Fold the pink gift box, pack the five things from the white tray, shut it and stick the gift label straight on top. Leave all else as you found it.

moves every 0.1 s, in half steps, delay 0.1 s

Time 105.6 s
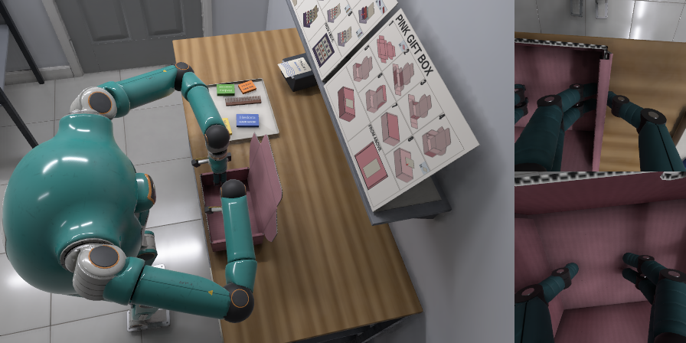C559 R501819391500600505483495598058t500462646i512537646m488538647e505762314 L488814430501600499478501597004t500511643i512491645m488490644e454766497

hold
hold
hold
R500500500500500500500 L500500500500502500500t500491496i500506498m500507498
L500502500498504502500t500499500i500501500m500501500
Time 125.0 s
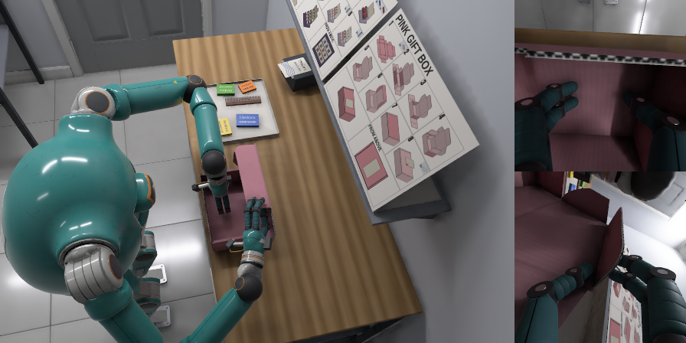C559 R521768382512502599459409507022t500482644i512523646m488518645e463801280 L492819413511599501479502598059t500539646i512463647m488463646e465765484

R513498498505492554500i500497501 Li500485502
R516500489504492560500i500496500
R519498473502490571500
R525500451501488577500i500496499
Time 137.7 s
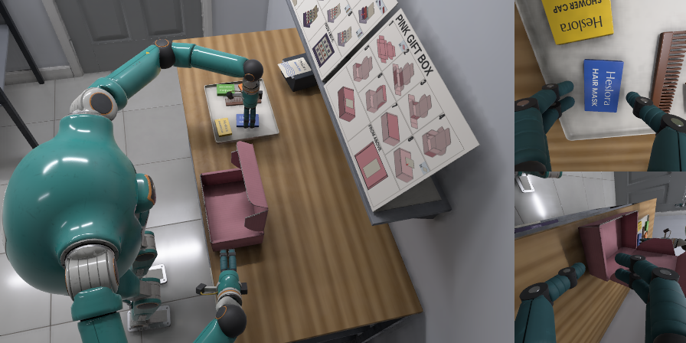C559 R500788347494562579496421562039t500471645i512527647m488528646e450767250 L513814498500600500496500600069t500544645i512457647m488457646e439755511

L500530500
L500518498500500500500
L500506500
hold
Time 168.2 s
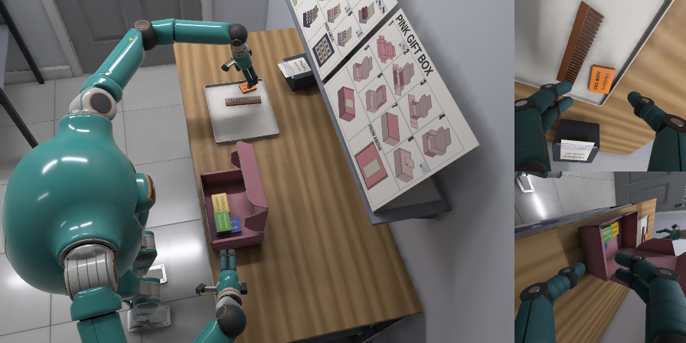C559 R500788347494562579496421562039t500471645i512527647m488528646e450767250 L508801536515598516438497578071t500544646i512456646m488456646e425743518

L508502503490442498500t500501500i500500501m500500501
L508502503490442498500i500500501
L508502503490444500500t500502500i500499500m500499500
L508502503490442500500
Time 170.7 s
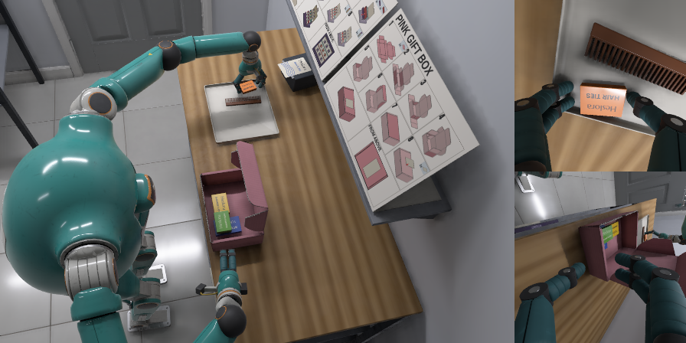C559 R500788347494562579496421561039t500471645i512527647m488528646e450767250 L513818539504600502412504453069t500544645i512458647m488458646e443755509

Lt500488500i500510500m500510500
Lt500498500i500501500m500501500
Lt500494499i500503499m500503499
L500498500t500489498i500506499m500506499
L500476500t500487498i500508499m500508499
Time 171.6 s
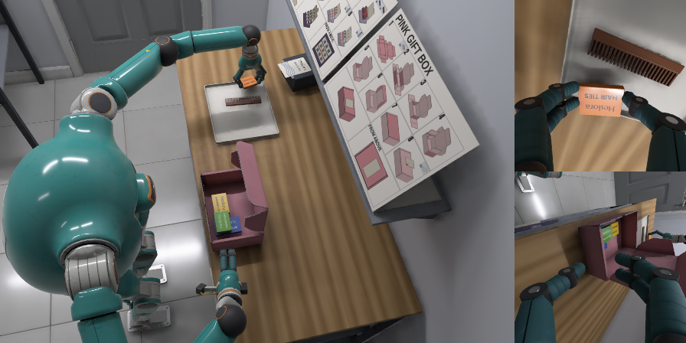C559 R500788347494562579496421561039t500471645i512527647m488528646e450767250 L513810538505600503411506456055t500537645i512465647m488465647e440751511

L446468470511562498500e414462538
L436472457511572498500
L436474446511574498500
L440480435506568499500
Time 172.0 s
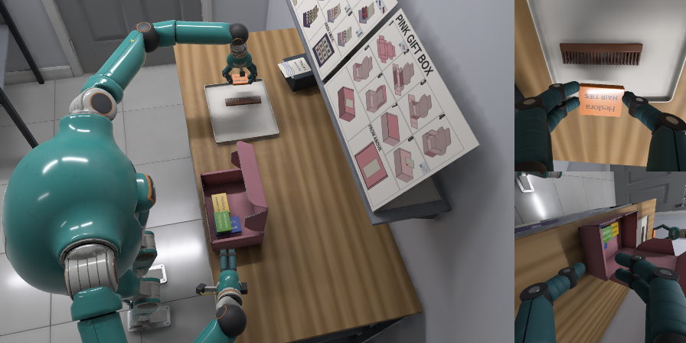C559 R500788347494562579496421561039t500471645i512527647m488528646e450767250 L502803532509599508401509496054t500537645i512466647m488466646e423744518

L450484422500558502500
L457486407495552503500
L459486394493550503500
L462488380491548503500
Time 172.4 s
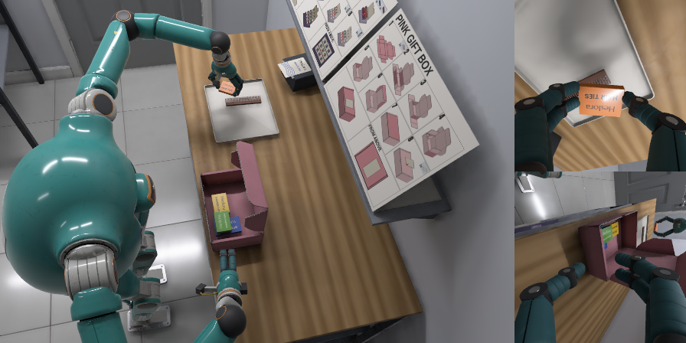C559 R500788347494562579496421561039t500471645i512527647m488528646e450767250 L491799514512599506409508541054t500537645i512466647m488466646e410736521

L464490368489546504500
L467490362489544504500
L474490356489544504500e539516497
L478492354491542505500
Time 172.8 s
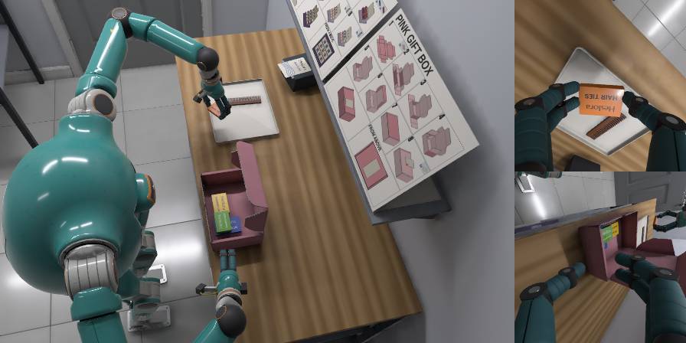C559 R500788347494562579496421561039t500471645i512527647m488528646e450767250 L482796486510599497429509569054t500537645i512466647m488466646e409735521

L484494357491538505500
L489498362491534503500
L494496367494530501500
L499496378498526502500
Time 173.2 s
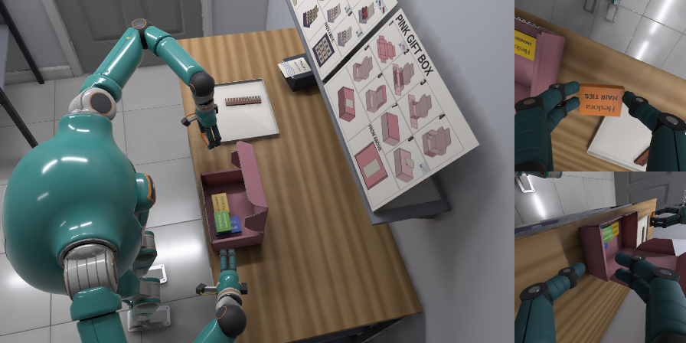C559 R500788347494562578496421562039t500471645i512527647m488528646e450767250 L478795454506599489452512587054t500537645i512466647m488466646e426743517

L505500387502524498500
L514502395507522495500
L520502398512518490500
L523502401518516487500
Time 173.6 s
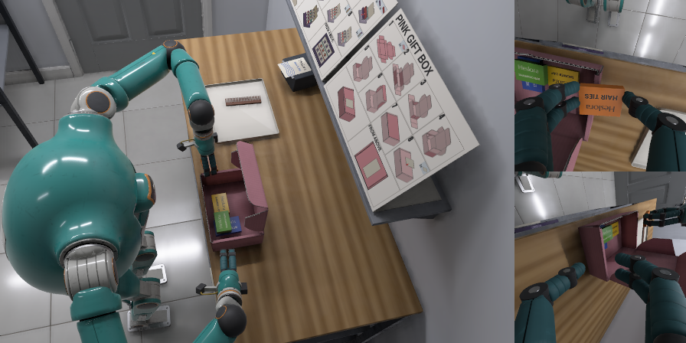C559 R500788347494562578496421562039t500471645i512527647m488528646e450767250 L479795429505599490469511594054t500537645i512466647m488466646e451751503

L527504401521514485500e598474389
L522504431516510489500e565460418
L511502471e524476466
hold
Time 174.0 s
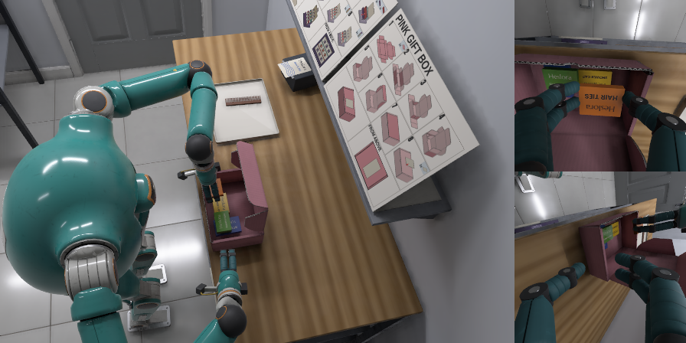C559 R500788346494562579496421562039t500471645i512527647m488528646e450767250 L485796409513599503479500598054t500537645i512466647m488466646e470748482

hold
hold
hold
L511528508499500506500
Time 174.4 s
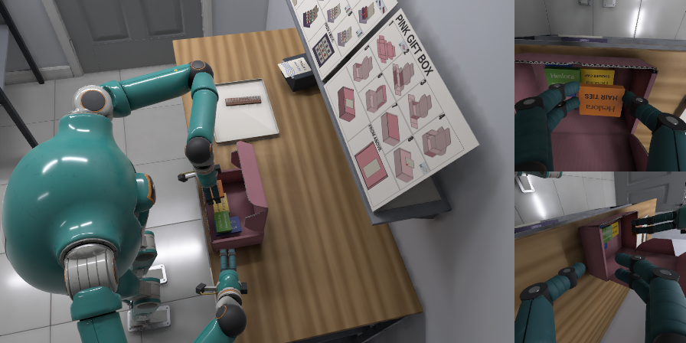C559 R500788347494562579496421562039t500471645i512527647m488528646e450767250 L485796409514599503480500598054t500537645i512466647m488466646e471747481

L520558514498500512500
L518568511498500514500
L511562506496500511500
L506558501496500510500
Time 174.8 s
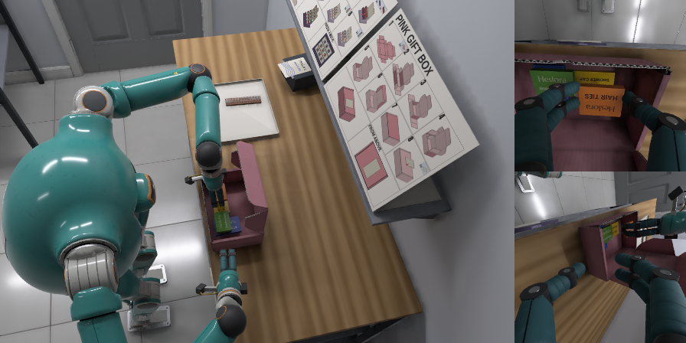C559 R500788347494562579496421562039t500471645i512527647m488528646e450767250 L488806411507600502480499598054t500537645i512466647m488466646e469753482

L504552501499500508500
L502532500
L500510500500500502500
hold
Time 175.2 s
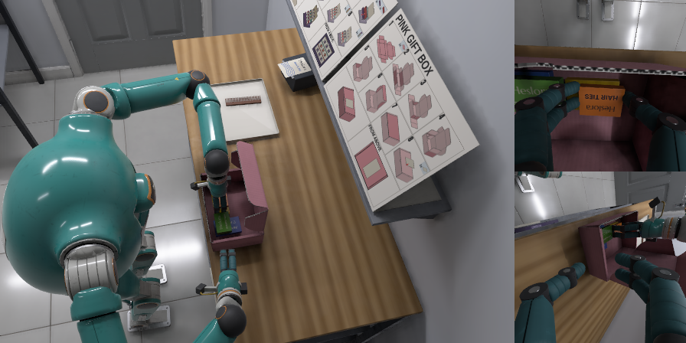C559 R500788347494562579496421562039t500471645i512527647m488528646e450767250 L489816411501600500480500598054t500538645i512466646m488466646e468759482

hold
Lt500494499i500504500m500504500
Lt500499500i500500501m500500501
Lt500501500i500498500m500498500
Lt500502500i500497500m500497500
Lt500503500i500496500m500496500
Lt500503500i500495500m500495500
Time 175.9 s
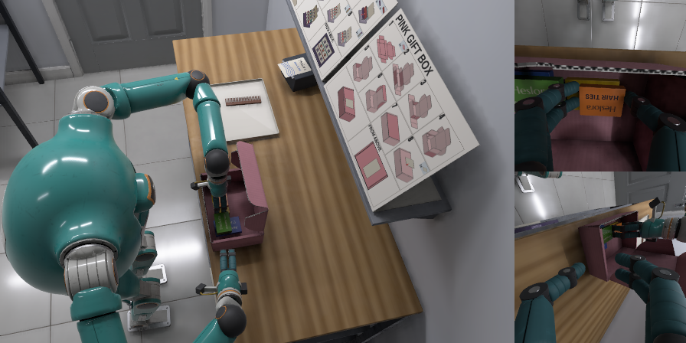C559 R500788347494562579496421562039t500471645i512527647m488528646e450767250 L489816411500600500480500598058t500541645i512465646m488465646e468759483

Lt500503500i500495500m500495500
Lt500501500i500495500m500495500
Li500495500m500495500
Lt500499500
L498482498501500496500
L494444497502500490500i500497501m500497501
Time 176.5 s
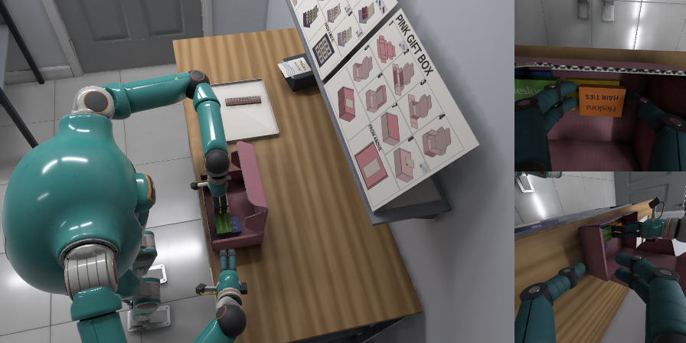C559 R500788347494562579496421561039t500471645i512527647m488528646e450767250 L489816411500600500480500598065t500543645i512461646m488461646e468759483

L489412496505500485500
L478406496505500483500i500500501m500500501
L469426515500494488500i500501500m500501500
L467462551492484501500
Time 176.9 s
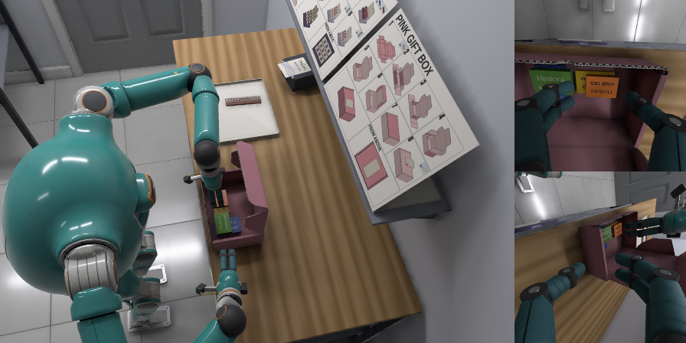C559 R500788347494562579496421561039t500471645i512527647m488528646e450767250 L486800410511599502480500598068t500542645i512458647m488458647e469750483

L470488594482474513500
L471498631475464518500
L476498640477458514500
L483498623486456508500e362462584
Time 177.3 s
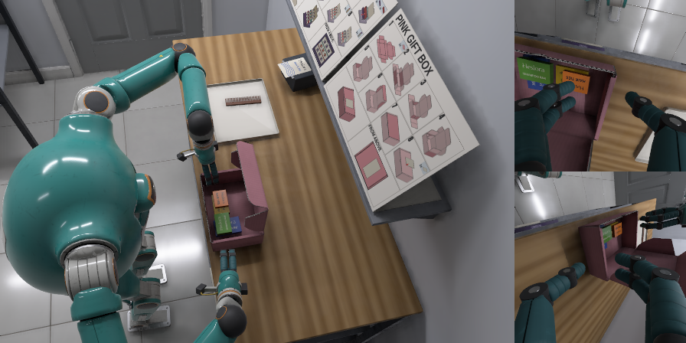C559 R500788347494562579496421561039t500471645i512527647m488528646e450767250 L479795429506599491461510592067t500542645i512459647m488459646e451747504

L493500602493458505500e387458554
L498502595495456503500
L500502595495454503500
L500502595496452501500
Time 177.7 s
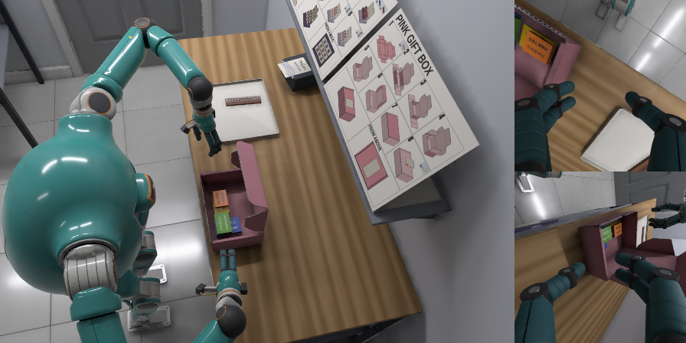C559 R500788347494562579496421561039t500471645i512527647m488528646e450767250 L477795454506599485433515573066t500542645i512459647m488459646e424739518

L502502592496448501500
L507502588496444501500
L510504585494442501500
L512506583494436501500
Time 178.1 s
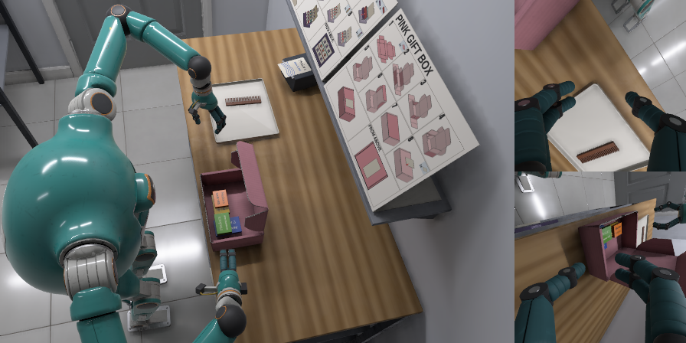C559 R500788347494562579496421561039t500471645i512527647m488528646e450767250 L478795474511598484410516540066t500542645i512459647m488459646e407730520

L516506582496430501500
L521506577496426501500
L526506573494418501500
L529508570494414499500
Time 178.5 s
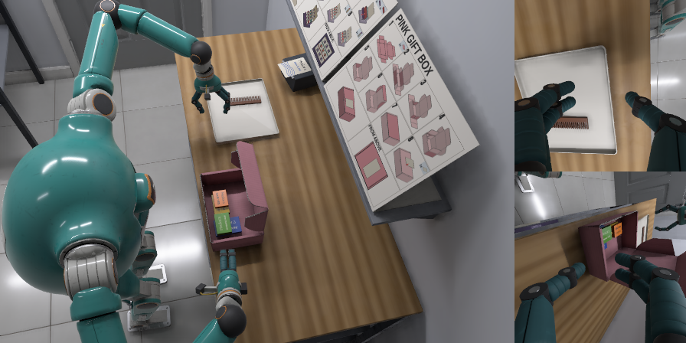C559 R500788347494562579496421561039t500471645i512527647m488528646e450767250 L482796492518598487402516489066t500542645i512459647m488459646e401726520

L532508564496410499500
L539510557496404499500
L545510555496400499500e532524503
L550510549496400499500e544530502
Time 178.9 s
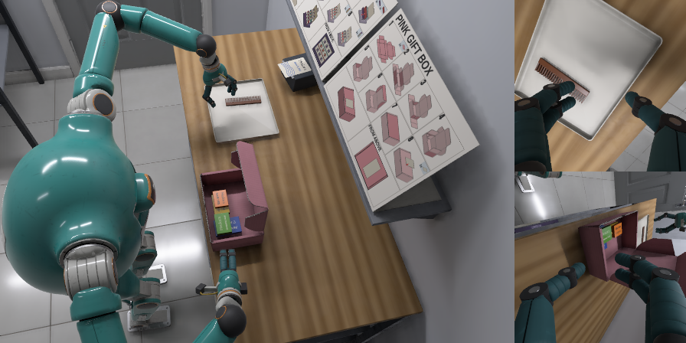C559 R500788347494562579496421562039t500471645i512527647m488528646e450767250 L489798507524597497432515428066t500542645i512459647m488459646e402729520

L555510544498400500500e557540500
L562514539498400500500e572544494
L554512528500420498500
L526504513500460498500
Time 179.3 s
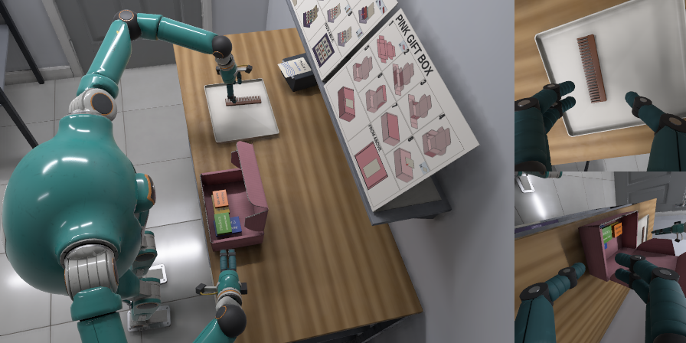C559 R500788347494562579496421562039t500471645i512527647m488528646e450767250 L501801517521597511501511401066t500542645i512459647m488459646e415737520

hold
hold
hold
Lt500501500i500499500m500499500
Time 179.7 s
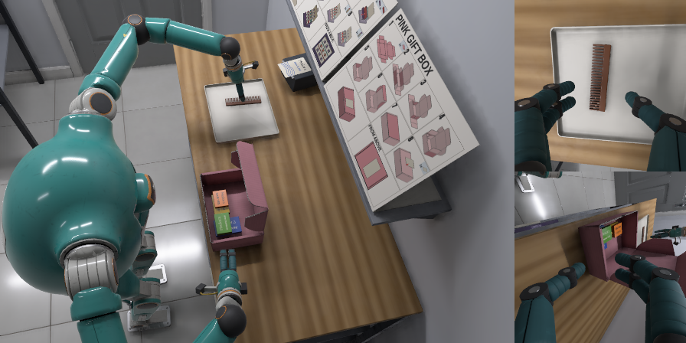C559 R500788347494562579496421562039t500471645i512527647m488528646e450767250 L504801519520597515519511402066t500542645i512459647m488459646e419739519

Lt500508502i500492502m500492502
Lt500520503i500480502m500480502
L500500500t500529500i500476501m500476501
Lt500525498i500476498m500476498
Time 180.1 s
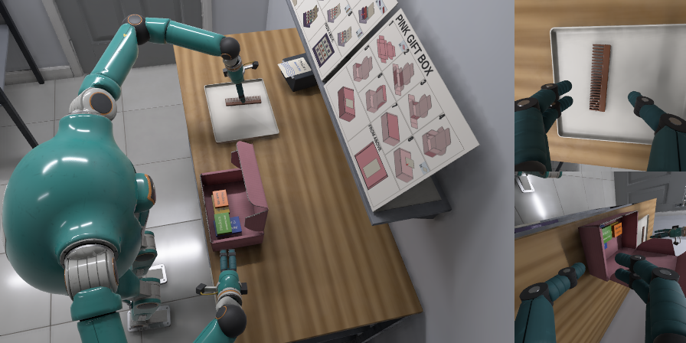C559 R500788347494562579496421561039t500471645i512527647m488528646e450767250 L505801519520597515519511402082t500550647i512451648m488451648e419739519

Lt500514498i500485498m500484498
Lt500506498i500491498
Lt500502499
hold
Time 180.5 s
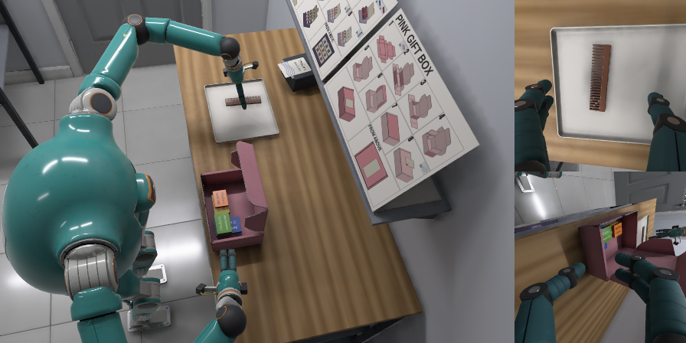C559 R500788347494562579496421561039t500471645i512527647m488528646e450767250 L505801519520597515519511402126t500574646i512428647m488427647e419739519

L504506503497500504500t500493500i500508500m500508500
L509520508492500513500t500487500i500512500m500512500
L510530512489500516500t500488500i500512500m500511500
L510530512489502516500t500491499i500511499m500510499
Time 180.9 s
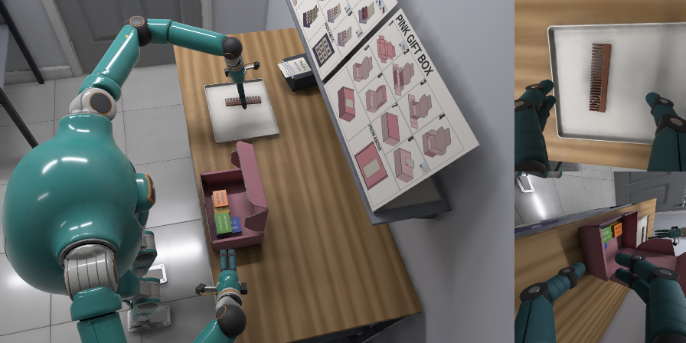C559 R499788347494562579496421561039t500471645i512527647m488528646e450767250 L505803520516598512518509402118t500568646i512434647m488433647e422741518

L508528510489502514500t500493500i500511500m500511500
L507528509490500512500t500494500i500511500m500511500
L505528507492500511500t500494500i500512500m500512500
L505526505494500509500t500494500i500512496m500511498
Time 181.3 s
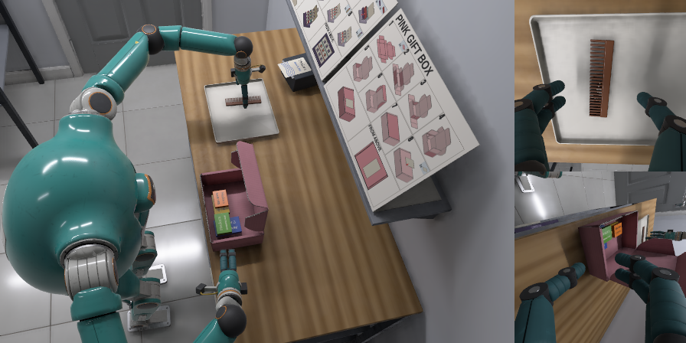C559 R500788347494562579496421562039t500471645i512527647m488528646e450767250 L507810522505600503517503401094t500558646i512447647m488446647e430746516

L503524505497500506500t500493500i500512492m500511494
L502524502t500492500i500513485m500512488
L500524502t500491498i500504493m500511486
L500522502500500500500t500491494i500503493m500504493
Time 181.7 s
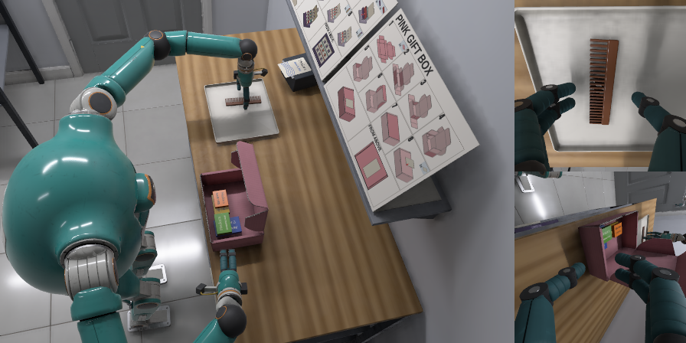C559 R500788347494562579496421562039t500471645i512527647m488528646e450767250 L508815523500600500517500401071t500550646i512463639m488461641e434749514

L500520500t500491491i500502496m500503495
L500518500t500490488
L500518500t500496494
L500518500t500497495m500500499
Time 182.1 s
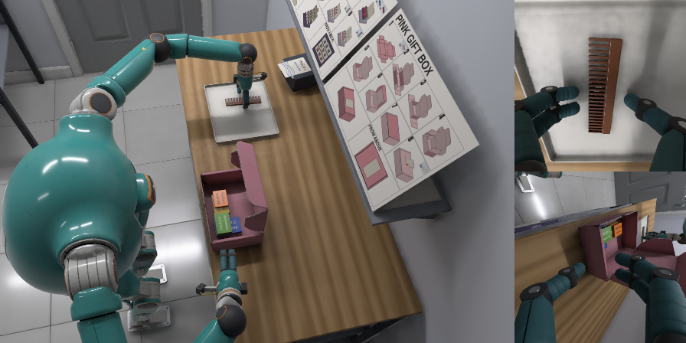C559 R500788347494562579496421562039t500471645i512527647m488528646e450767250 L508820523500600500517500401053t500538637i512468631m488468632e434752513

L500514500t500498496
Lt500498500i500501500m500501499
L500506502t500498502i500503499m500503499
Lt500501502i500499500m500499500
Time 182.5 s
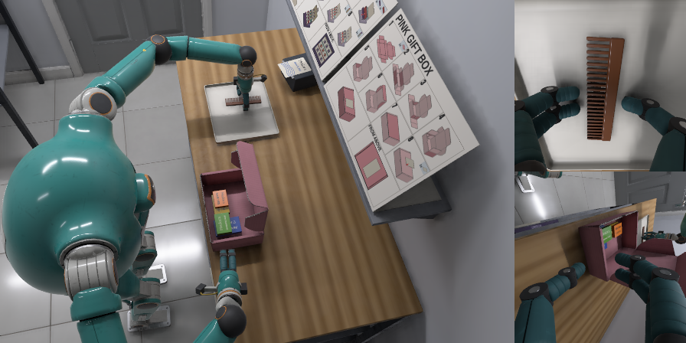C559 R500788347494562579496421561039t500471645i512527647m488528646e450767250 L508822523500600500516500401048t500534630i512468631m488468631e435753513

Lt500500499i500499500m500499500
L500504500t500496497i500505500m500505500
L500500500t500495498i500505500m500505500
Li500505500m500505500
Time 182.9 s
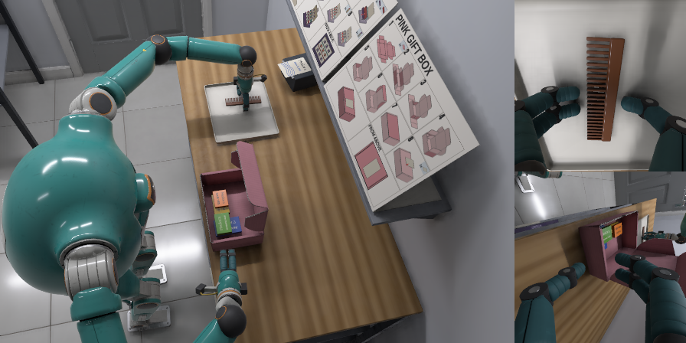C559 R500788347494562579496421561039t500471645i512527647m488528646e450767250 L508823523500600500516500401047t500533630i512469631m488469631e435753513

L500496500t500494500i500505500m500505500
Lt500495500i500505500m500505500
Li500505500m500505500
Lt500497500i500505500m500505500
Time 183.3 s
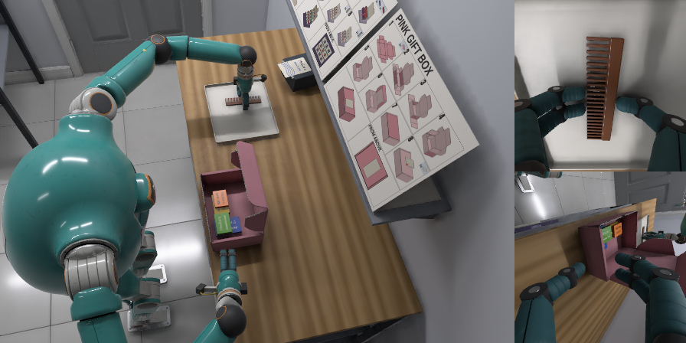C559 R500788347494562579496421561039t500471645i512527647m488528646e450767250 L508822523500600500516500401034t500527630i512476630m488476631e435753513

Lt500501500i500501500m500501500
Lt500499498i500502499m500502499
Lt500498498i500501499
Lt500496498i500503499m500503499
hold
Lt500497500
Lm500503499
Lt500496499i500503499
Lt500495499i500504499m500504499
hold
L500500500t500494498i500505498m500505498
L500494500
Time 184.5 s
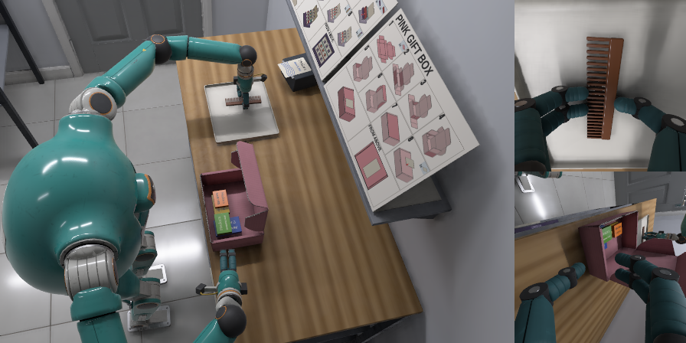C559 R500788347494562579496421561039t500471645i512527647m488528646e450767250 L508822523500600500516500401030t500525629i512478630m488478631e435753513

L500486502
L500478502
L500472500
L500466498
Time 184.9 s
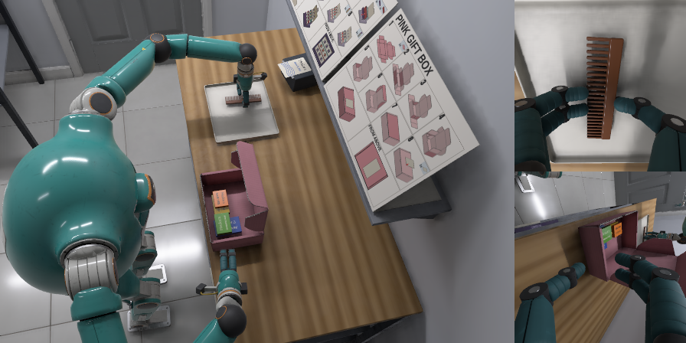C559 R500788347494562579496421561039t500471645i512527647m488528646e450767250 L508819523500600500516500401029t500525629i512478630m488478631e434751513

L493458495502510498500
L478448486507528495500
L458444471512548492500e437450526
L439446453514566490500
